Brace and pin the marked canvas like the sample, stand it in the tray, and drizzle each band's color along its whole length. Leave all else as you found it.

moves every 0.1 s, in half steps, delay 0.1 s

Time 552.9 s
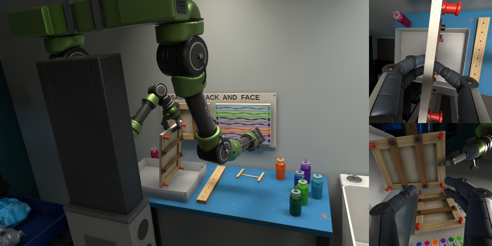C517 R520631579409491541508400497050t500466645i512533647m488533647e515599493 L465615604484588545586535462007t500511643i512486646m488486646e408602530

L366540556527500559500
R506494494 L391550545523500552500
L433562525519500540500
L484570503514500530500
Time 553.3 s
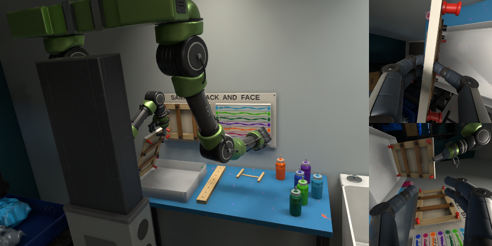C517 R523630578409491541508400497050t500466645i512533647m488533647e516599493 L445623612460573555571563468007t500511643i512486646m488486646e403604526

L528572484511500525500
L557570472511500525500t500467478i500534479
L572570466512500523500
L575578463512500523500
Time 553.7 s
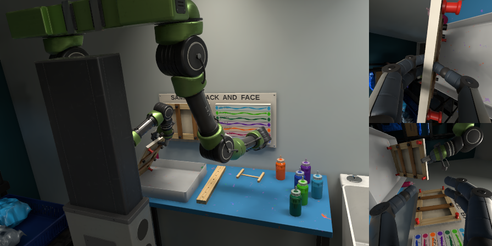C517 R523630578409491541508400497050t500466645i512533647m488533647e516599493 L452635609450563560561574473007t500511642i512486646m488486646e406604524

L572588465510500522500
L565598466509500524500
L560604471509500524500
L548596474508502521500
